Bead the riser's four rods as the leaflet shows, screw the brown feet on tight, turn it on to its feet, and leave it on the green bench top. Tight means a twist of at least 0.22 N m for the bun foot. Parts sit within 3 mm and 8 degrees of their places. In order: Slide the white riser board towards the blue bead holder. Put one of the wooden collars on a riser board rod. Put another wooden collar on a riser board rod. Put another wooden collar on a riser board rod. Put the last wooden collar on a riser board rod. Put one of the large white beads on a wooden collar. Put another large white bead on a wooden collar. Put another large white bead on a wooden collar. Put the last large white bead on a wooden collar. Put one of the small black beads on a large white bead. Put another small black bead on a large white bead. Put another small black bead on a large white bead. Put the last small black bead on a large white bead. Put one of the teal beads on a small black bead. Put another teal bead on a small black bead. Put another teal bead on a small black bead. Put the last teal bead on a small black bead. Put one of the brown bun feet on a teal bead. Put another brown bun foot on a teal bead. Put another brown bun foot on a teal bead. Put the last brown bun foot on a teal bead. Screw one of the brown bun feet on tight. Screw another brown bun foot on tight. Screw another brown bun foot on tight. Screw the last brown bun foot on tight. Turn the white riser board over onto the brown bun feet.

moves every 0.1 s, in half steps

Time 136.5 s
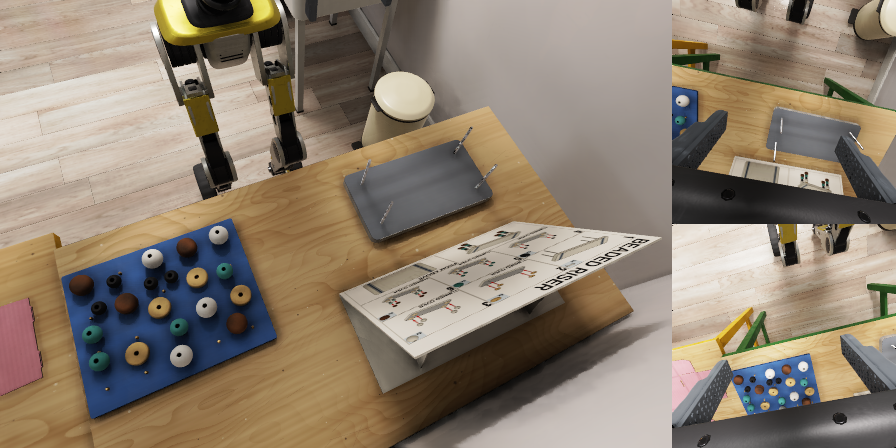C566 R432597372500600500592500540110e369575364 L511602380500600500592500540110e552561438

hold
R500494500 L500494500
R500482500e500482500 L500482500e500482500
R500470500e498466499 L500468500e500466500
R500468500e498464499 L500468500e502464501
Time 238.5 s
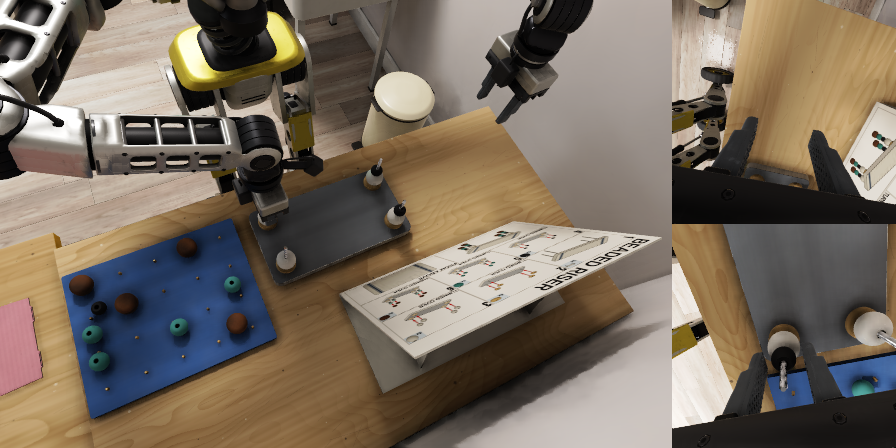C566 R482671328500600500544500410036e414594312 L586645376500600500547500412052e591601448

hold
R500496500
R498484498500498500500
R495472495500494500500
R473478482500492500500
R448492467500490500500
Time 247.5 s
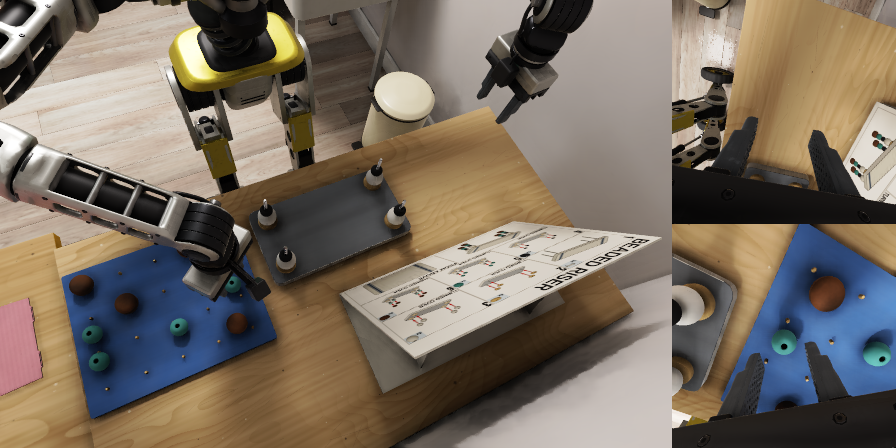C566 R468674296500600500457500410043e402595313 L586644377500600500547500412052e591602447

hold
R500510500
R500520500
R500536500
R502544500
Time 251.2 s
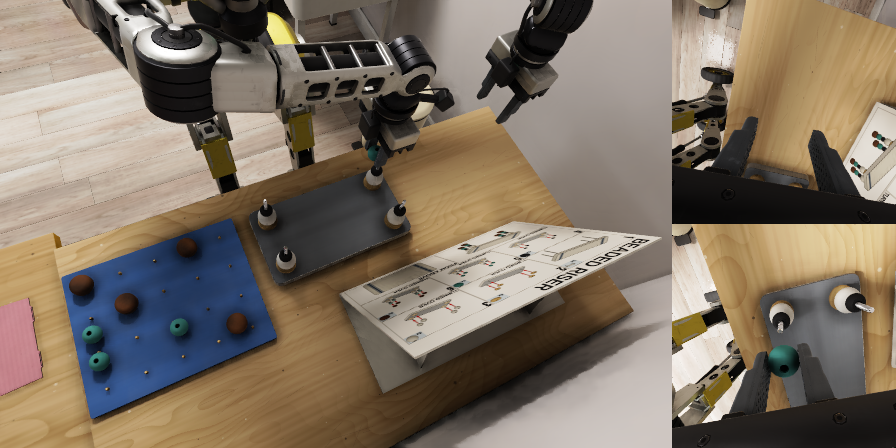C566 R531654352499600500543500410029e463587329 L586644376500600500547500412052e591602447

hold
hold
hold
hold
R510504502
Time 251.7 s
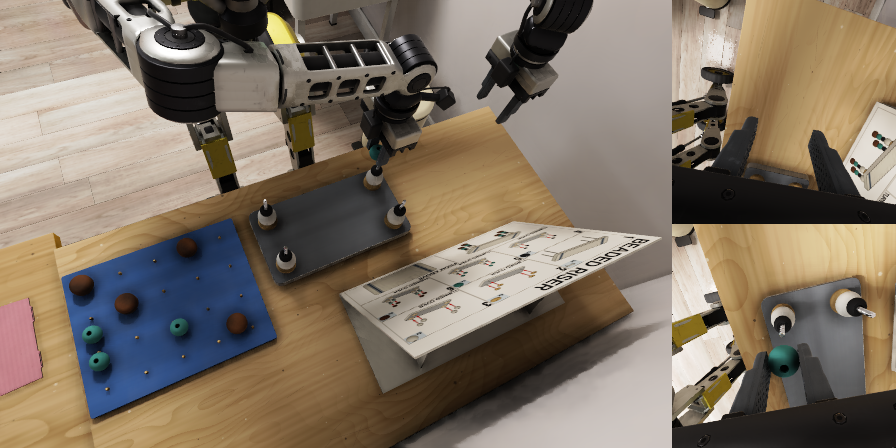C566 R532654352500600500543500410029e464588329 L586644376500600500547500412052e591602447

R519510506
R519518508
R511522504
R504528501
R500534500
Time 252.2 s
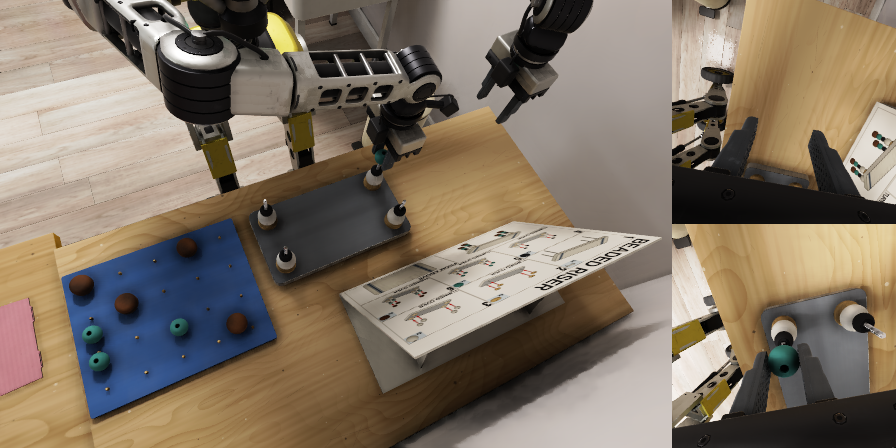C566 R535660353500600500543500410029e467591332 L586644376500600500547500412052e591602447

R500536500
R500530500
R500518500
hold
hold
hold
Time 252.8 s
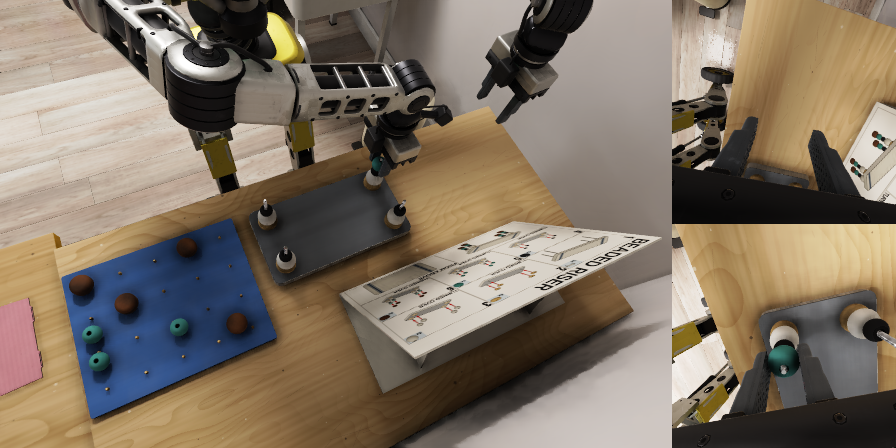C566 R535666353500600500543500410029e468594332 L586645376500600500547500412052e591602447

R500498500500500500515
hold
hold
hold
R498488498500502500500
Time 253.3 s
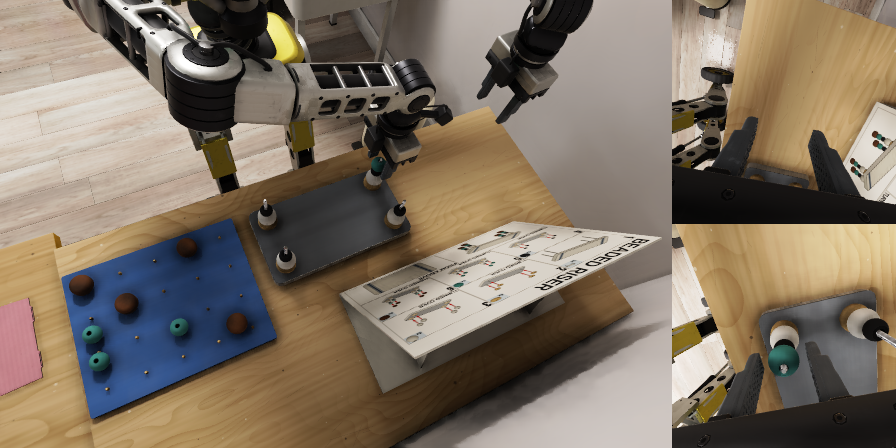C566 R535665353500600500543500410044e468594332 L586645376500600500547500412052e591602447

R498468498500506500500
R486454487500512500500
R464450468500514500500
R443458449500516500500
R428472436500516500500
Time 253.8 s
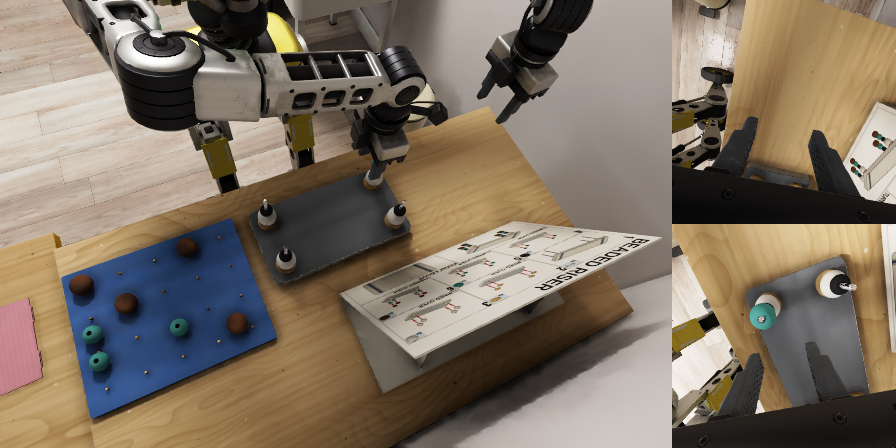C566 R526654345501600500531500405044e459587326 L586645376500600500547500412052e591602447

R421484430500516502500
R419488428500516502500
R419488428500516502500e412482470
R419486428500516500500
R421488428500516500500
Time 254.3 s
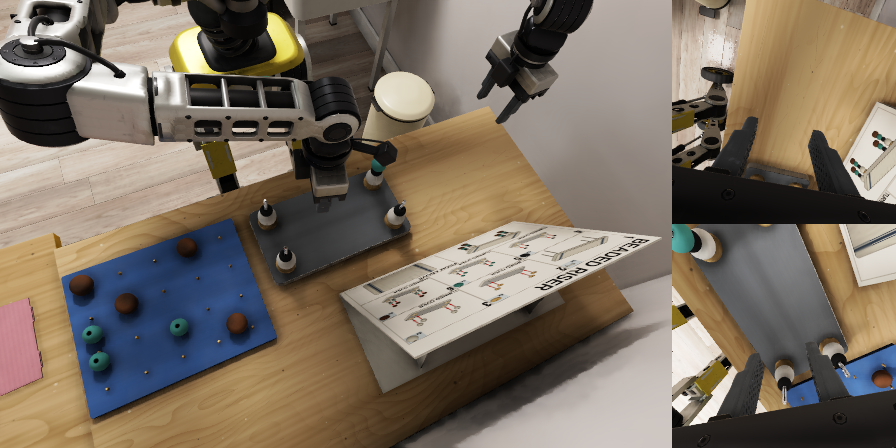C566 R503650325501600500516500401044e435583316 L586645377500600500547500412052e591602447

R421490426502516502500
R419498428502516502500
R419508428500516500500
R421520428500516500500
R422530431500516502500e436514501
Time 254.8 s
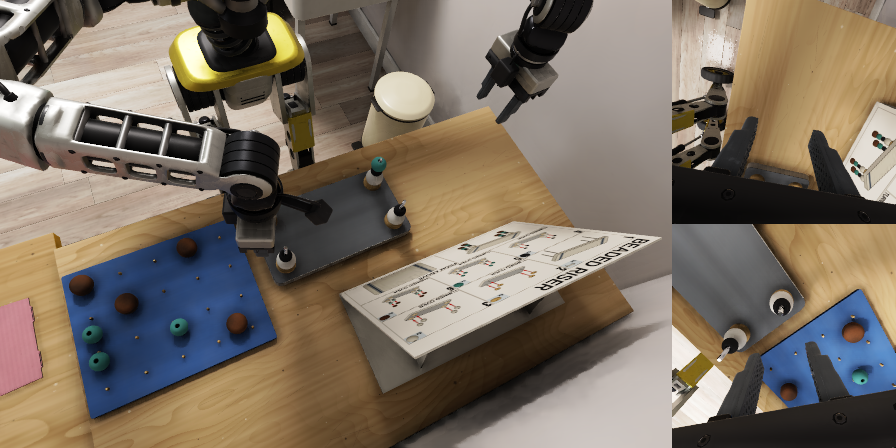C566 R481652305500600501501501400044e412585313 L586644376500600500547500412052e591602447

R426540434500516502500
R428544434498516500500
R426548436500516500500
R428548434500516500500
R428548436500516502500
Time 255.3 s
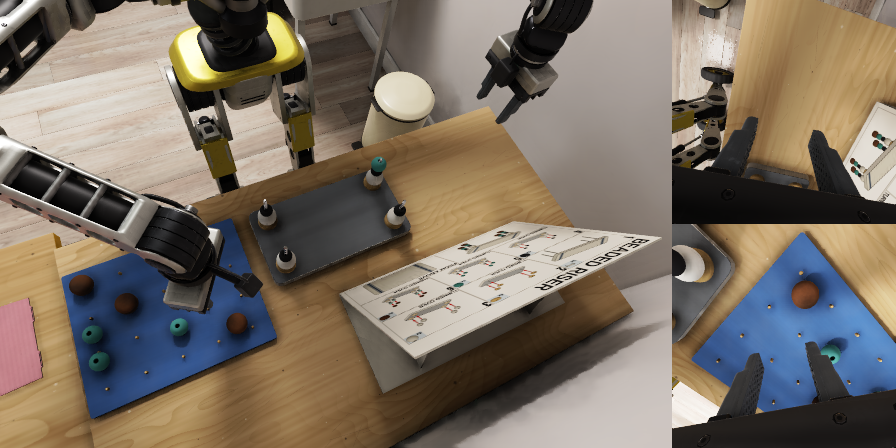C566 R461665287500600501486501401044e397592315 L586645376500600500547500412052e591602447

R428548436498516502500
R436542444498514500500
R452532457500512500500e487512503
R473518474500510500500e496504501
R490508490
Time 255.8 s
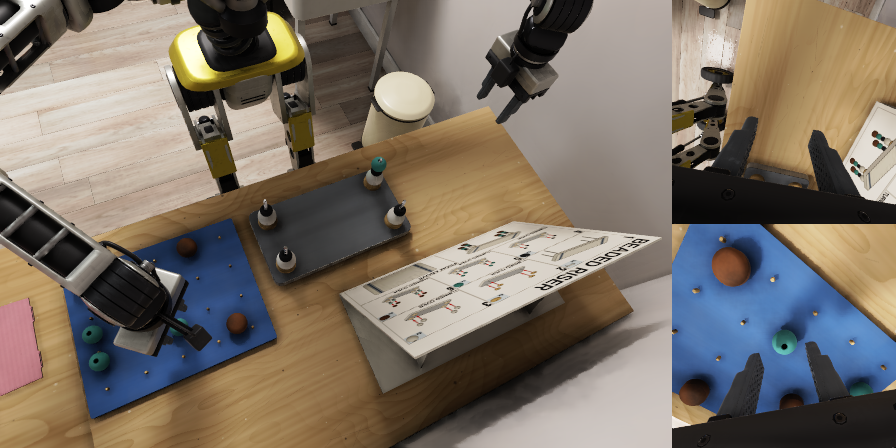C566 R448673276500600500474500403044e392597316 L586645376500600500547500412052e591601447

hold
hold
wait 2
R500508500
R500520500
R500536500
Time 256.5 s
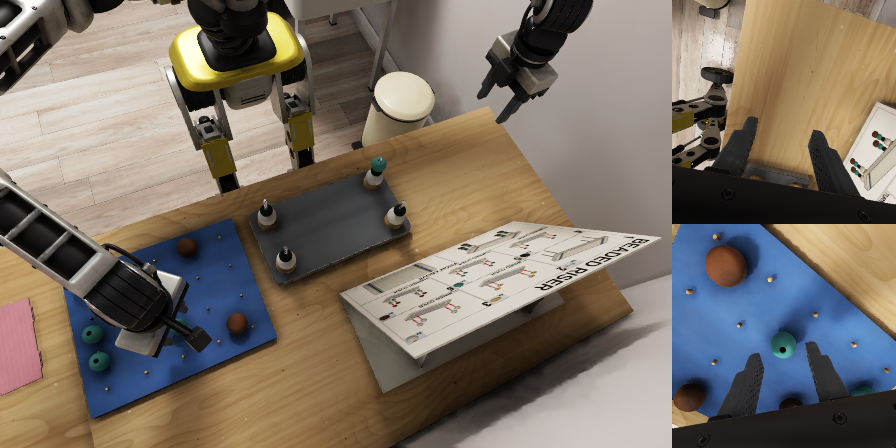C566 R448676276500600500474500403044e392598316 L586644377500600500547500412052e591601448

R500546500
R500540500
R500526502
R500512502
hold
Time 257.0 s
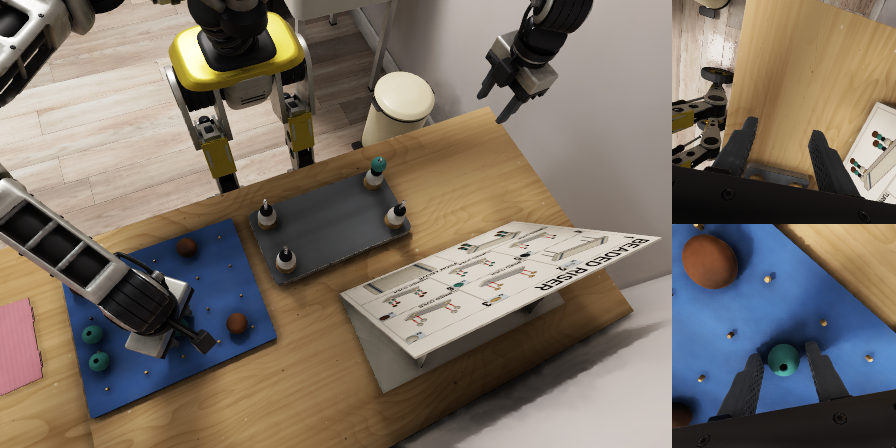C566 R447684276500600500474500403044e394602315 L586644376500600500547500412052e591601447

hold
R502500500500500500480
hold
R500500500
hold
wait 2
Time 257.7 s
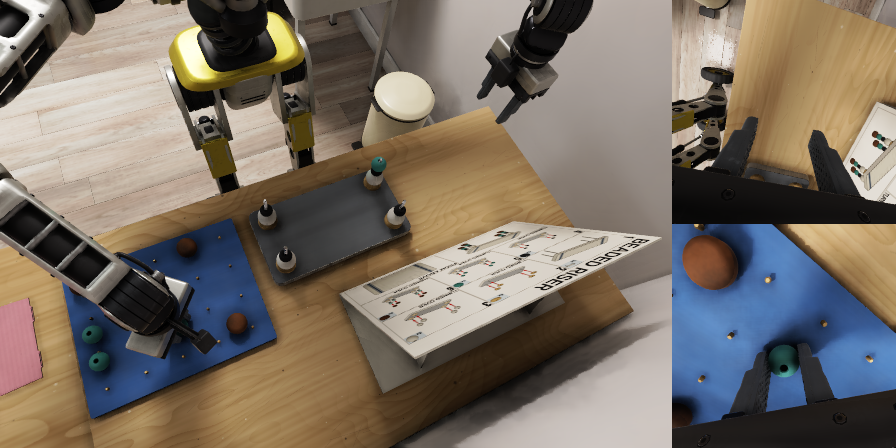C566 R448684276500600500474500403028e394602315 L586645376500600500547500412052e591601447

R500478500
R502456500
R513430507500494500500
R527416516500490500500
R551426529500486500500e517464497
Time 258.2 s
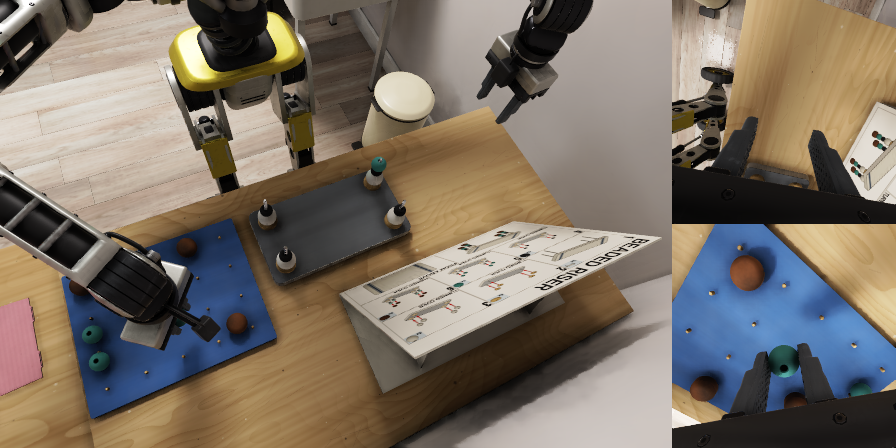C566 R452668278500600500479500402028e392596316 L586645377500600500547500412052e591601447

R571446541500484502500e539466492
R580458547500482502500
R584462548500482500500
R586464550502482498500
R586464550502482498500
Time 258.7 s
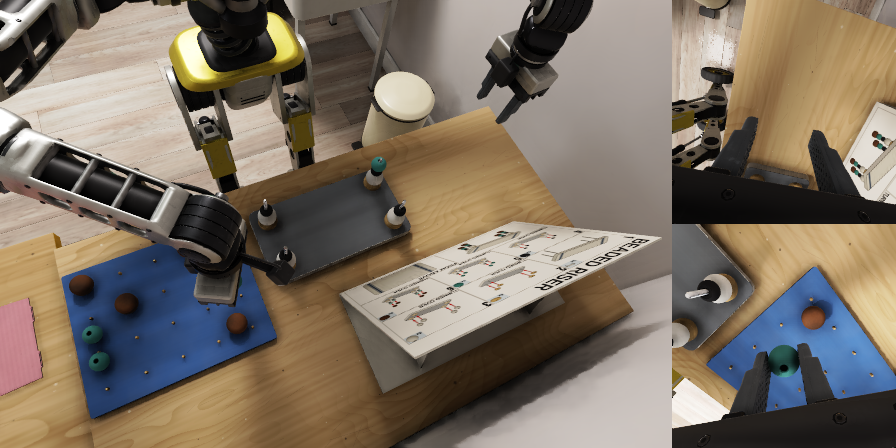C566 R475657291500600500496500400028e405589313 L586644376500600500547500412052e591602447

R584466548500482500500
R586466548500482500500
R587470551500484500500e577480504
R587476551500484500500e578482508
R589486551500482498500e582494511
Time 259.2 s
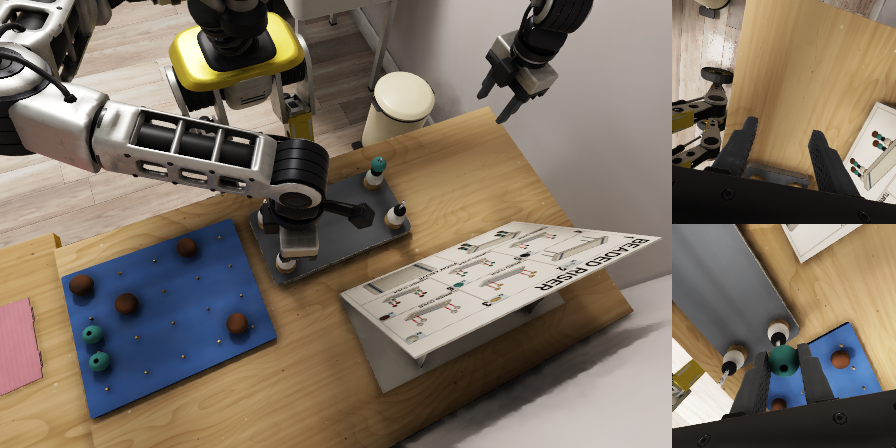C566 R499649305499600500513500401028e426585314 L586644376500600500547500412052e591602447

R589494551500482498500e583500515
R589504551500482500500
R589510553500482500500
R589514553500482498500
R589516551498482498500
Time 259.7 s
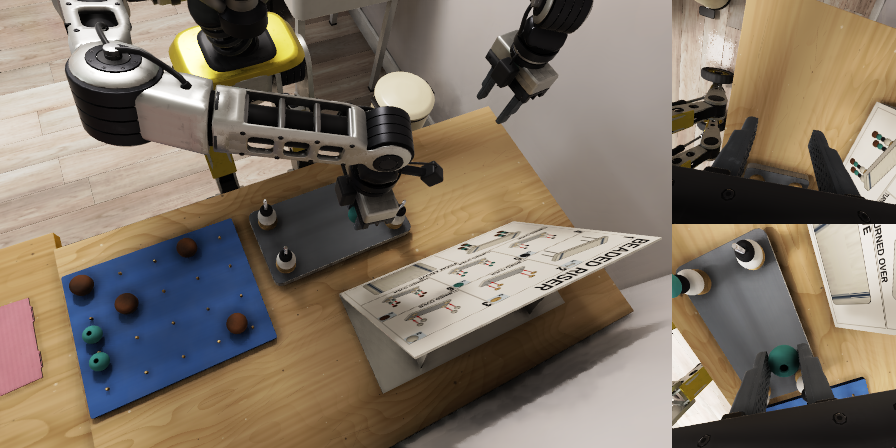C566 R523651320500600500530500405028e449587320 L586645376500600500547500412052e591602447

R589516551498482500500
R586516549500484500500
R568512539500486498500
R546508526498488498500
R522504513498492498500
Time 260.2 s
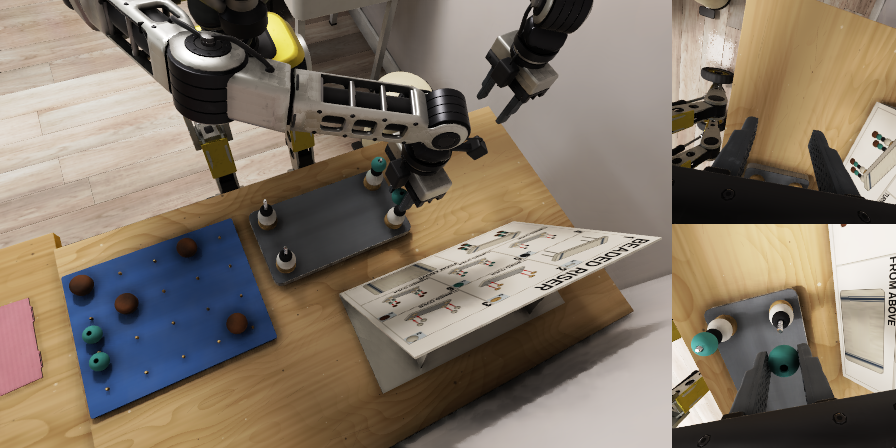C566 R541654330500600500543500410028e469592333 L586644376500600500547500412052e591602447

hold
R500500498
hold
hold
R511504506
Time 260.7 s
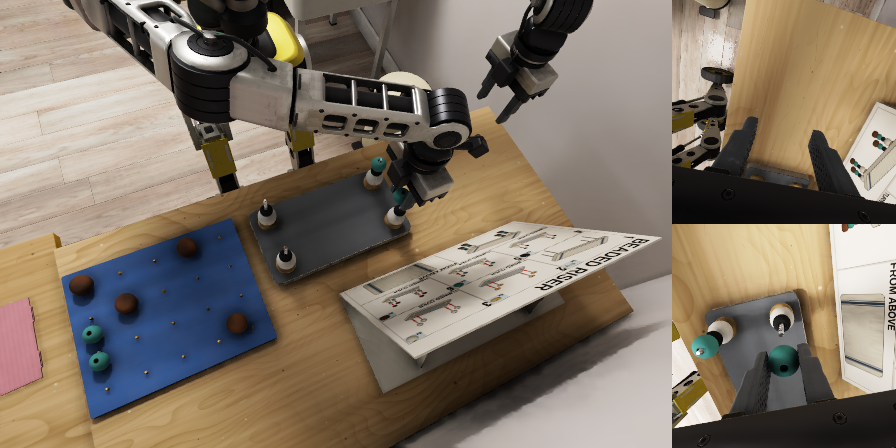C566 R542654330500600500543499410028e470593334 L586644376500600500547500412052e591602447

R520510510
R519516508
R509522504
R504530501500500500500
R500534498
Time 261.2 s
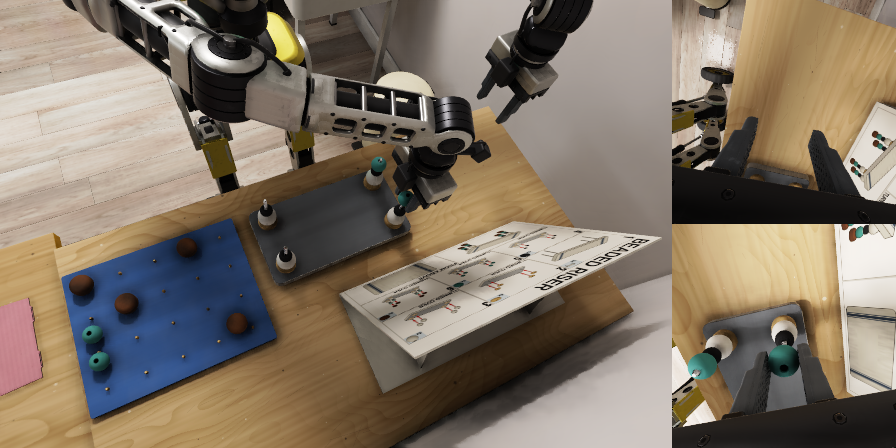C566 R545660332500600500543500410028e474597337 L586644376500600500547500412052e591602447

R500534500
R500530500
R500518502
R500506500
hold
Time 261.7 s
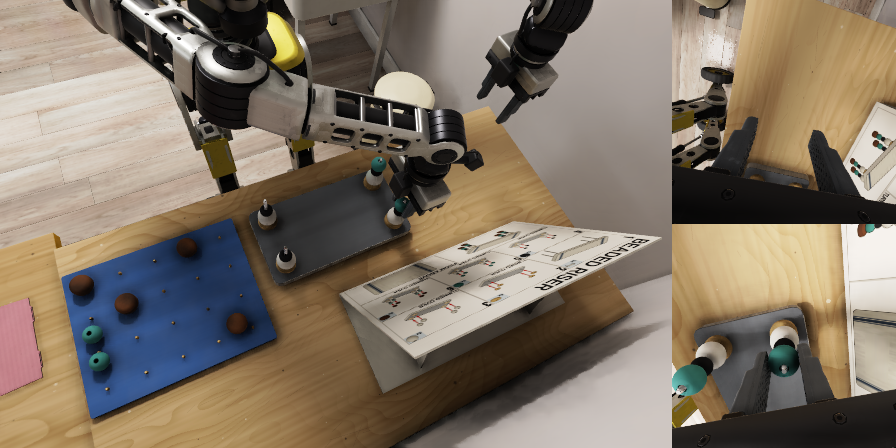C566 R545665332500600500543500410028e474600337 L586644376500600500547500412052e591602447

hold
R500500500500500500515
hold
hold
hold
R500496500
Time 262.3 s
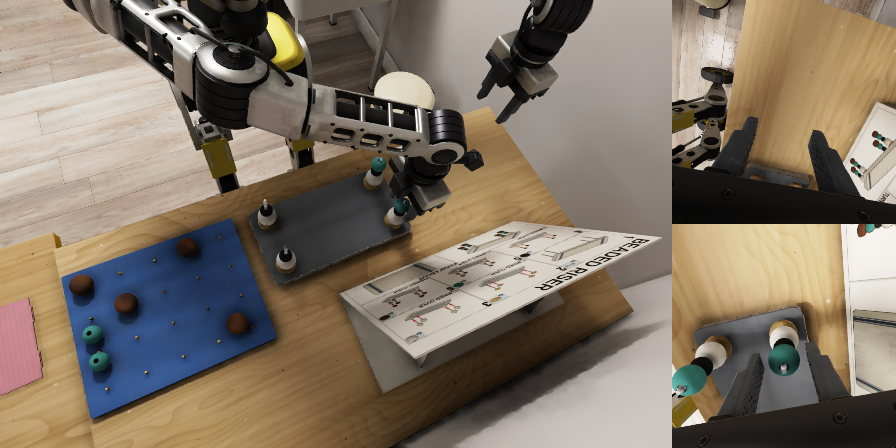C566 R545665332500600500543500410043e474600338 L586645376500600500547500412052e591602447

R498480500500506500500
R493462496500510500500
R466458485500514500500
R435464470502516500500
R414468460502518500500
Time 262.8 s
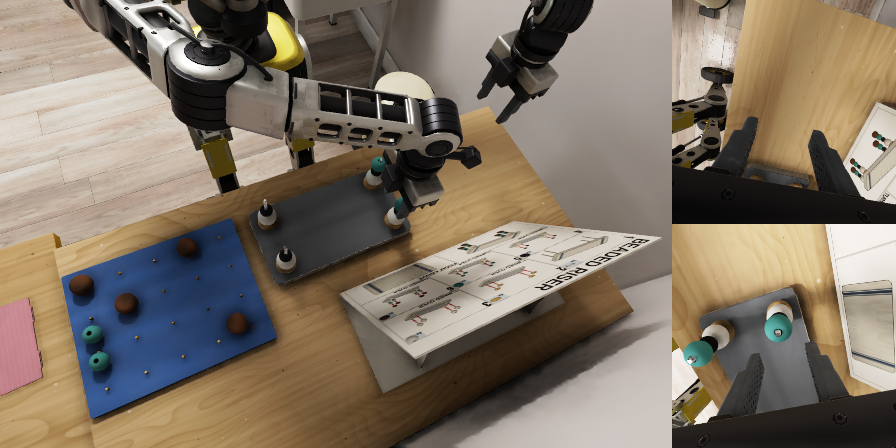C566 R538657328500600500534500406043e466593330 L586645377500600500547500412052e591602447

R405470456500518500500
R403472457500518502500e408466450
R401476455502518502500e406468460
R399482455502516500500
R399490455500516500500
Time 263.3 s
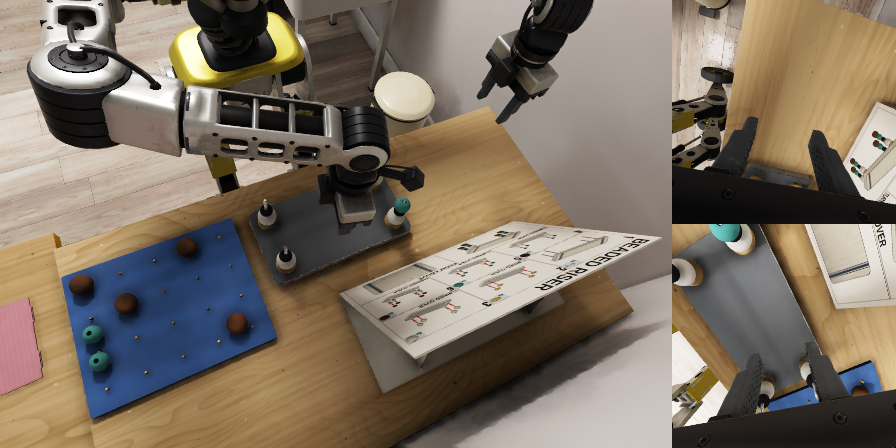C566 R511650316500600500518500402043e440585317 L586645377500600500547500412052e591602447

R399502455500518502500
R399512455502518502500
R401520455502516502500
R401524455500516500500
R403526455500518500500
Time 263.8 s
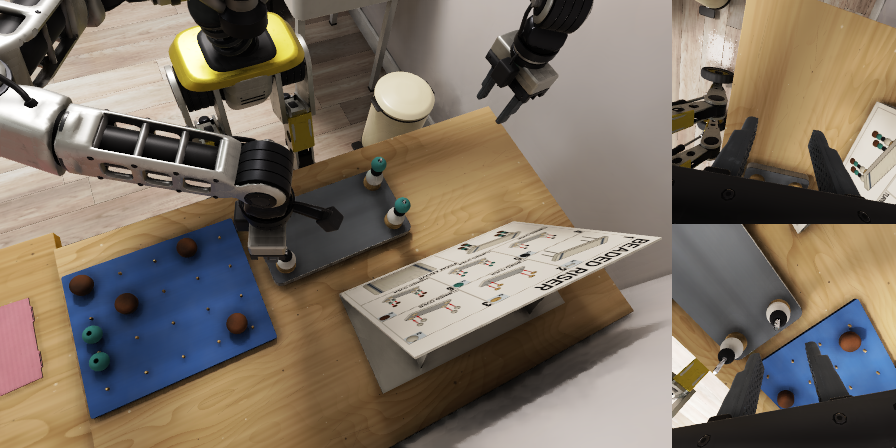C566 R484653304500600500502500400043e413586313 L586645376500600500547500412052e591602447

R403528455500518502500e421510508
R403528457500516502500e419510514
R403526455500516500500e425512517
R403528455500518500500
R403526455500518502500
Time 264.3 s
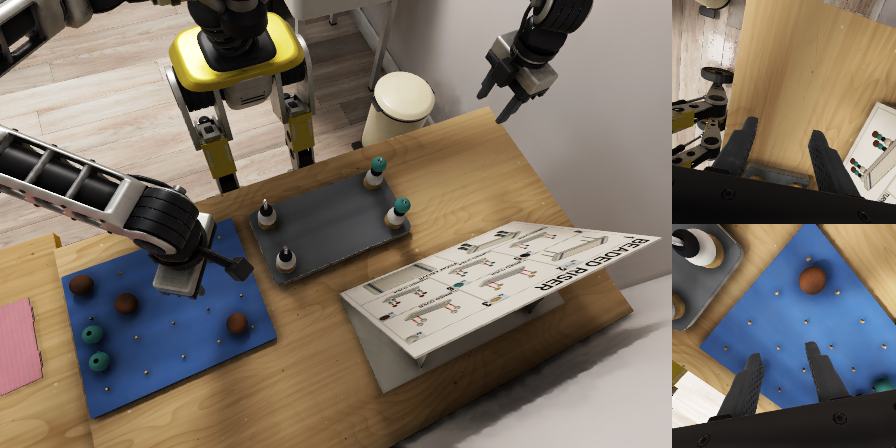C566 R457661292500600500485500401043e391590317 L586645377500600500547500412052e591602447

R403526457500516502500
R403528457500516500500
R403528455500518500500
R405526456500518500500
R405526456500518500500
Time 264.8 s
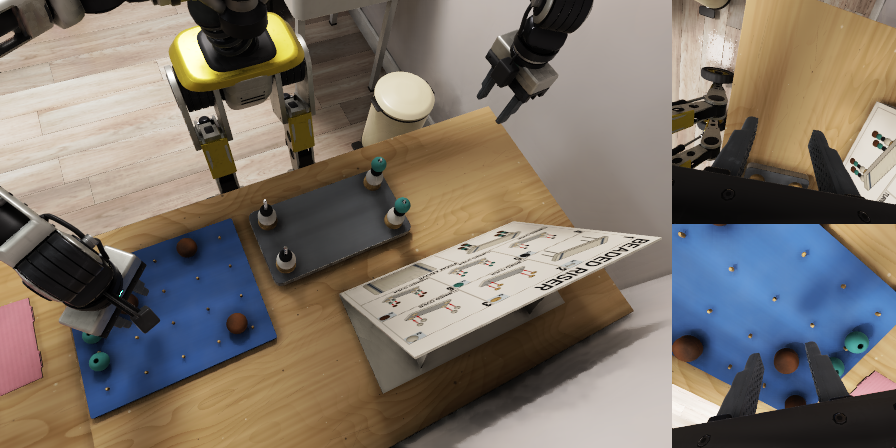C566 R430668280500600500469500405043e376596324 L586644376500600500547500412052e591602447

R407526458500516502500e471508521
R425522466500514502500e483502513
R450514475500512500500
R474508488
R493502496
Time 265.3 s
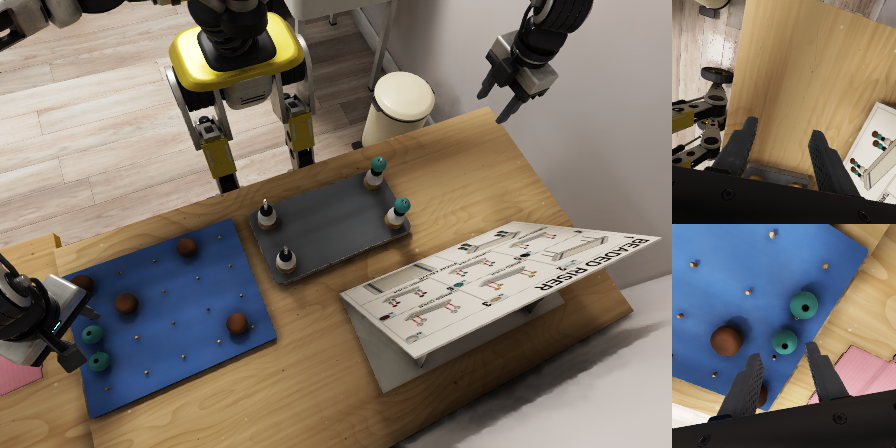C566 R413674272500600501458501409043e372598327 L586644376500600500547500412052e591602447

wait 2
R500500500
hold
R500504500
R500514500
R500528500
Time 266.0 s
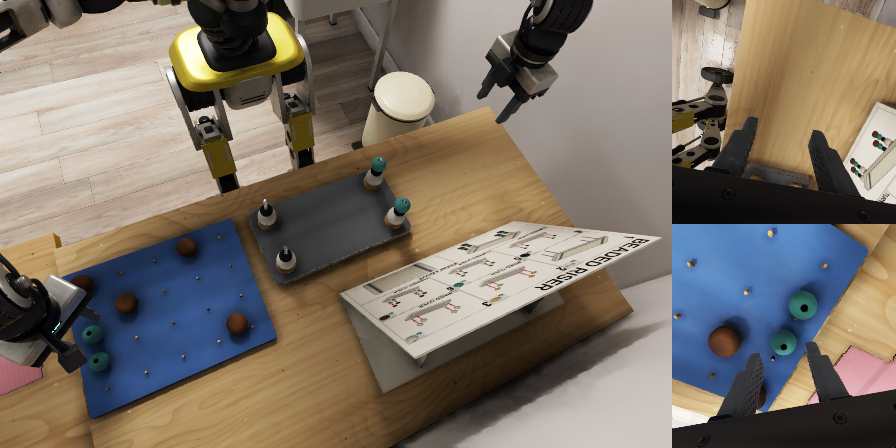C566 R413675272500600501458500409043e372598327 L586645377500600500547500412052e591602447

R500542500498502500500
R500544502
R500534500500500500500
R500520500
hold
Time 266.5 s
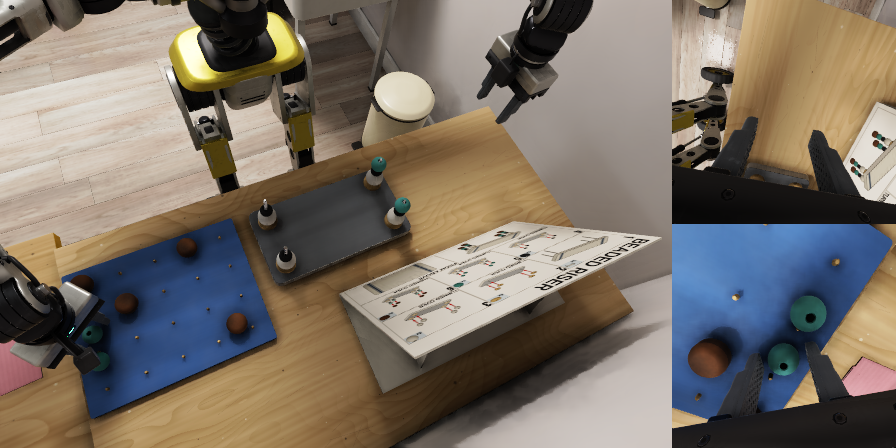C566 R413684272500600500458500409043e374601326 L586645376500600500547500412052e591602447

hold
R500500500500500500480
hold
hold
hold
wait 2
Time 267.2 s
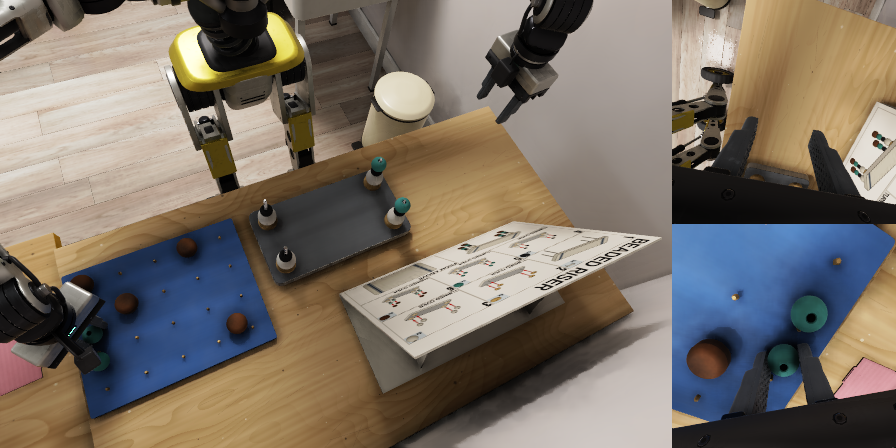C566 R412684272500600500458500409029e374601326 L586645376500600500547500412052e591602447

R502480500
R504458501500498500500
R511434508500492500500
R523422519500484500500
R545436538500478500500
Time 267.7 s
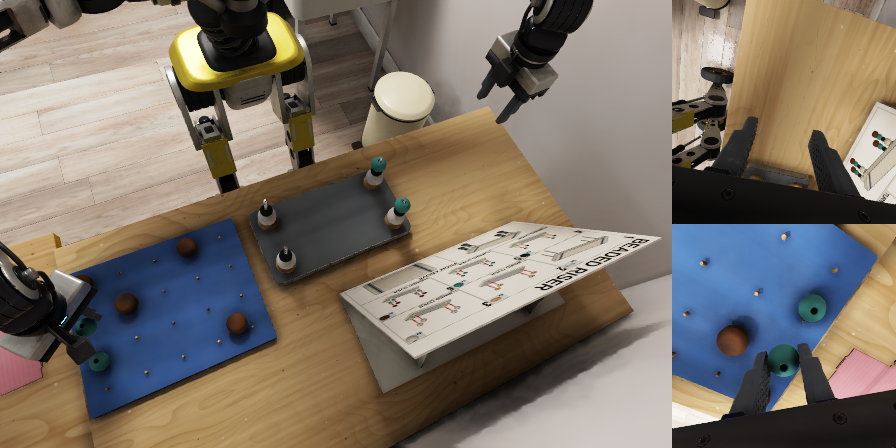C566 R415671274500600500464500407029e371597328 L586644376500600500547500412052e591602447

R564460554500474500500
R573474560500474500500e512484492
R577480563502474500500e521480486
R576484565502472500500
R576484565502472500500
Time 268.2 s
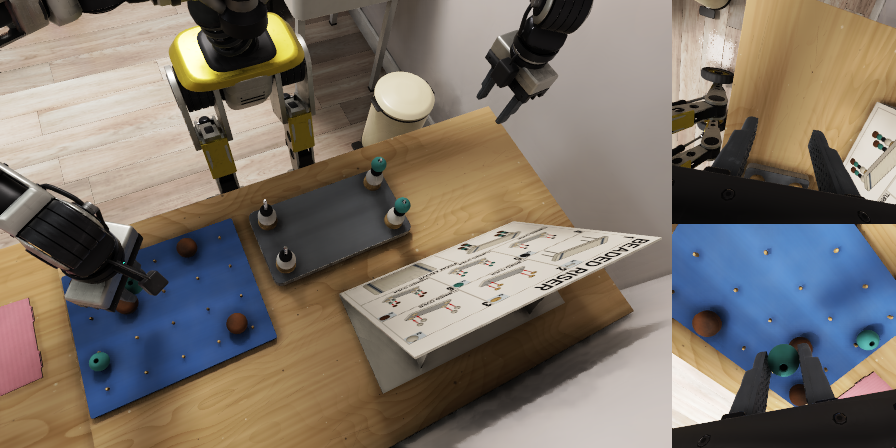C566 R435663290499600500488499401029e374593326 L586645377500600500547500412052e591602447

R579484563500472500500
R579484563500474498500
R577484563502474498500
R577484563502472500500e559480473
R577484563500472500500e566476475
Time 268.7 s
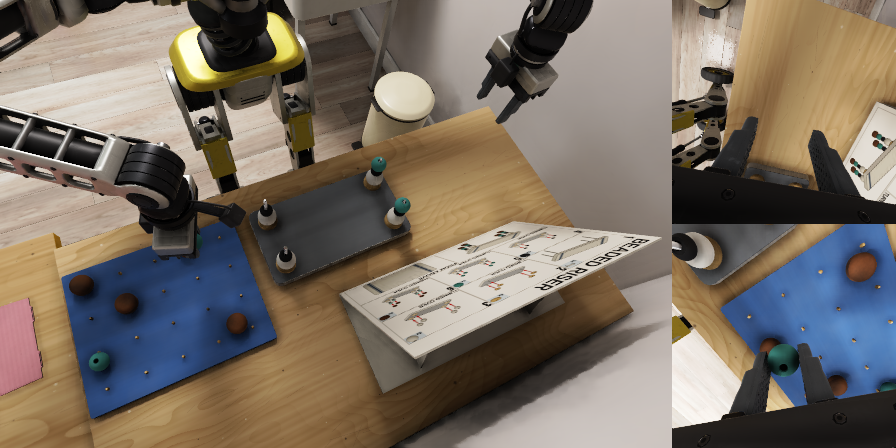C566 R456659308499600500515500401029e387589319 L586644376500600500547500412052e591602447

R576484565500474500500
R577482563500474498500
R573484560500474498500
R557488549502476500500
R540492533502480500500
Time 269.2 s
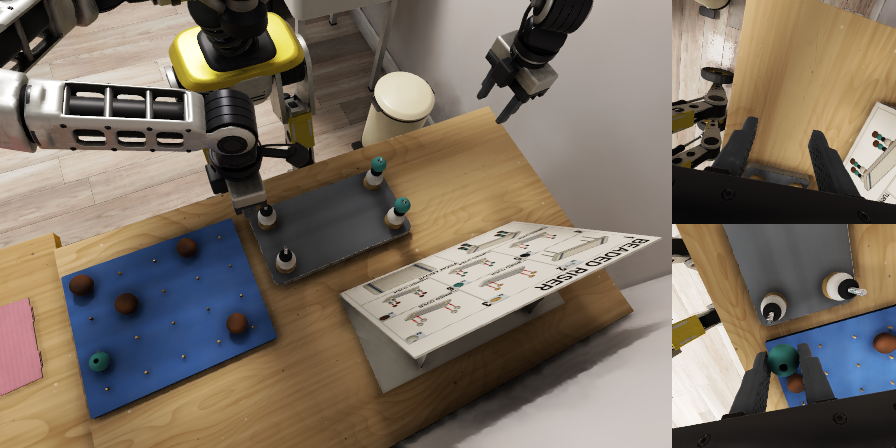C566 R476654324499600500538500408029e406585314 L586645377500600500547500412052e591602447

R521496517500488498500
hold
hold
hold
R509506504
